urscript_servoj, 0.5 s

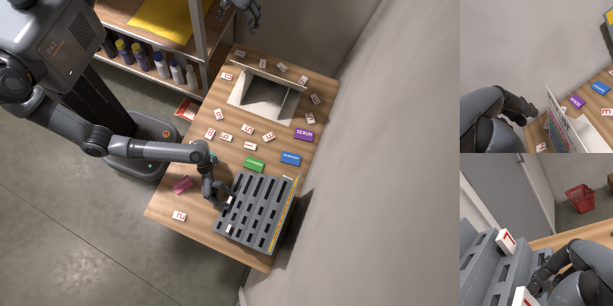R joints 32 7 -14 60 139 68 -24, 728 -221 52, 86 -6 -51, -18 -97 -18, 14, tips 17 25 124, 25 67 124, 6 45 63, -14 43 56. L joints -19 140 28 116 105 -43 51, 572 258 431, 0 0 -100, -100 0 0, 96, tips 17 13 122, 29 -106 123, 6 -107 125, -18 -107 121. Torso joints 780. Base. Camera 803 -372 1145, -12 29 -95, 93 37 0
servoj([0.5636, 0.1162, -0.2370, 1.0501, 2.4184, 1.1868, -0.4157]) # right
rq_move(218) # right
set_thumb([0.017, 0.025, 0.124]) # right
set_index([0.025, 0.067, 0.124]) # right
set_middle([0.006, 0.045, 0.063]) # right
set_ring([-0.014, 0.043, 0.056]) # right
servoj([-0.3403, 2.4438, 0.4936, 2.0302, 1.8264, -0.7515, 0.8913]) # left
rq_move(0) # left
set_thumb([0.017, 0.013, 0.122]) # left
set_index([0.029, -0.106, 0.123]) # left
set_middle([0.006, -0.107, 0.125]) # left
set_ring([-0.018, -0.107, 0.121]) # left
set_torso([0.780])
set_base([0.000, 0.000, 0.0000])

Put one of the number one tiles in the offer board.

servoj([0.5678, 0.1117, -0.2364, 1.0281, 2.4107, 1.1760, -0.4018]) # right
rq_move(255) # right
set_thumb([0.018, 0.034, 0.122]) # right
set_index([0.024, 0.059, 0.123]) # right
set_middle([0.006, 0.045, 0.064]) # right
set_ring([-0.013, 0.042, 0.057]) # right
